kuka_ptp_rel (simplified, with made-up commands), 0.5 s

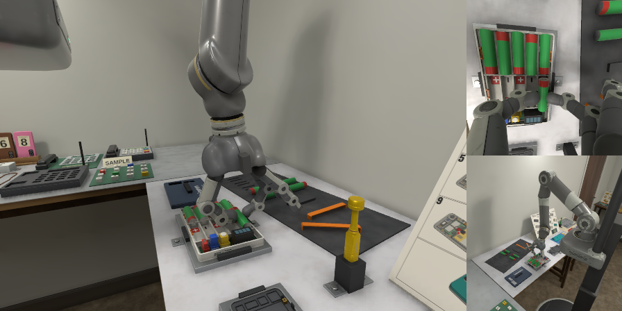R joints 2 54 -4 135 -19 -22 33, 413 -19 35, 15 6 -99, 98 -14 14, 10, tips 0 -19 158, 30 111 168, 0 14 160, -30 110 168. Torso joints 973. Camera 184 -407 270, 47 85 -24, 87 -49 -3

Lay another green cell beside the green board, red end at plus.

PTP_REL {A1 -6.62, A2 0.84, A3 -3.02, A4 -0.52, A5 4.97, A6 0.91, A7 -0.53}
GRIP(0.0)
